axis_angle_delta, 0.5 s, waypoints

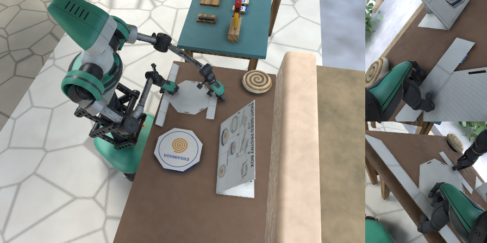R 356 131 3, -10 -3 -99, 92 38 -11, 32, tips 16 15 107, 16 79 108, 6 44 74, -10 40 66, -22 39 60. L 654 146 -1, -11 3 -99, -95 30 11, 30, tips 16 -15 107, 16 -78 107, 6 -44 75, -10 -40 66, -21 -39 59. Base. Camera 764 -890 1405, -16 50 -85, 97 24 -5

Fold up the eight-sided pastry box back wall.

right position: 0.0 -0.2 -0.8; rotation: -0.62 0.77 -0.14 1.4; gripper: 3.4; thumb: 0.0 0.0 -0.1; index: -0.1 0.6 0.4; middle: 0.0 -0.1 0.0; ring: 0.0 0.0 -0.1; little: 0.0 0.0 0.0
left position: -1.4 0.0 -0.3; rotation: 0.38 0.92 0.00 0.5; gripper: 3.0; thumb: 0.0 -0.1 0.0; index: -0.1 -0.1 0.1; middle: 0.0 0.0 0.0; little: 0.0 0.0 0.0
base: 0.0 0.0 0.0
